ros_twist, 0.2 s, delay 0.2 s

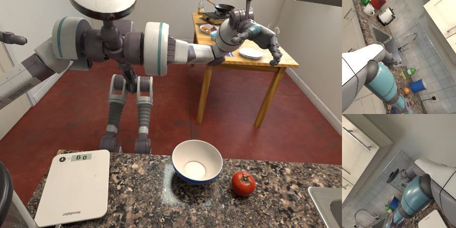R 607 -133 1268, 28 96 -8, 96 -27 11, 119, tips 21 -14 152, 30 130 154, 6 130 155. L 344 535 1202, 87 -48 -13, -46 -87 19, 119, tips 21 13 152, 30 -130 154, 6 -130 154. Camera 1022 256 1453, -77 1 -63, -3 100 5

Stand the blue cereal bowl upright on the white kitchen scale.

right_twist: {linear: {x: 0.000, y: -0.001, z: 0.000}, angular: {x: 0.00, y: 0.00, z: 0.00}}
right_gripper: {position: 0.119}
right_thumb: {thumb_x: 0.000, thumb_y: 0.000, thumb_z: 0.000}
right_index: {index_x: 0.000, index_y: 0.000, index_z: 0.000}
right_middle: {middle_x: 0.000, middle_y: 0.000, middle_z: 0.000}
left_twist: {linear: {x: 0.086, y: -0.003, z: -0.039}, angular: {x: 0.41, y: -0.08, z: -0.24}}
left_gripper: {position: 0.112}
left_thumb: {thumb_x: 0.000, thumb_y: -0.031, thumb_z: 0.003}
left_index: {index_x: 0.000, index_y: 0.033, index_z: 0.003}
left_middle: {middle_x: 0.000, middle_y: 0.033, middle_z: 0.000}
